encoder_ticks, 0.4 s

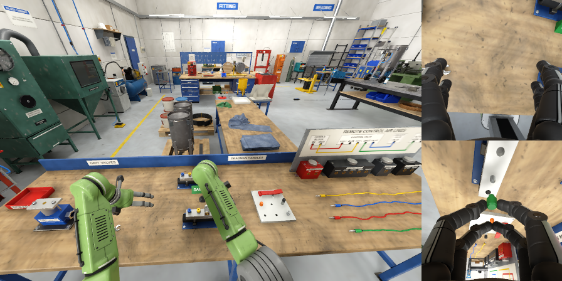R joints -25 -7 87 30 32 -147 58, 518 -109 138, 12 -42 -90, 96 28 0, 11, tips 18 -13 147, 18 14 147, -18 7 144, -18 -6 144. L joints 22 -15 68 78 137 144 -154, 516 313 157, 38 -9 -92, 11 -98 14, 126, tips 18 74 147, 18 -74 147, -18 -74 147, -18 74 147. Torso joints 728. Base. Camera 122 -4 736, 84 -5 -54, -6 -100 0
1760,1967,3038,2393,2408,378,2713,11,18,-13,147,18,14,147,-18,7,144,-18,-6,144,2300,1874,2818,2941,3605,3691,296,126,18,74,147,18,-74,147,-18,-74,147,-18,74,147,728,0,0,2048

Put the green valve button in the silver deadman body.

1702,2074,2972,2279,2411,403,2847,0,18,-8,145,19,7,145,-18,8,144,-18,-8,144,2300,1873,2819,2942,3605,3692,295,126,18,74,147,18,-74,147,-18,-74,147,-18,74,147,728,0,0,2048
